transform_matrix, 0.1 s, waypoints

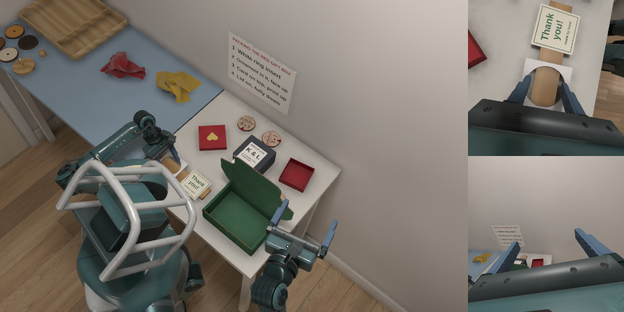R 450 -25 1290, 67 74 -7, 74 -66 13, 110. L 152 457 828, 27 -37 -89, -80 -60 0, 58. Base. Camera 170 -376 2215, 14 50 -85, 97 -23 2
right matrix: -0.047 0.739 0.672 0.450 0.136 -0.661 0.738 -0.025 0.990 0.126 -0.070 1.290; gripper: 0.110
left matrix: 0.535 -0.799 0.274 0.152 -0.707 -0.602 -0.371 0.457 0.462 0.005 -0.887 0.828; gripper: 0.058
base: 0.000 0.000 0.000

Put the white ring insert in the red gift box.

right matrix: -0.047 0.739 0.672 0.450 0.137 -0.661 0.738 -0.025 0.990 0.127 -0.070 1.289
left matrix: 0.529 -0.801 0.280 0.154 -0.710 -0.598 -0.371 0.458 0.465 -0.003 -0.885 0.845; gripper: 0.063
